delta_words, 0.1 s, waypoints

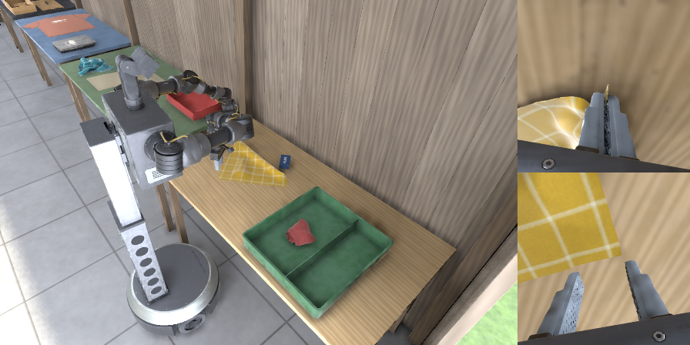R -205 1168 1391, 0 100 -1, -26 -1 -96, 44. L -132 1215 1706, 18 94 -29, 84 1 54, 2. Base. Camera 1252, 1 66 75, 100 -1 0

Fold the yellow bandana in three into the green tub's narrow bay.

R right 4 down 63 away 1 close 4 L left 1 close 2 B500500500
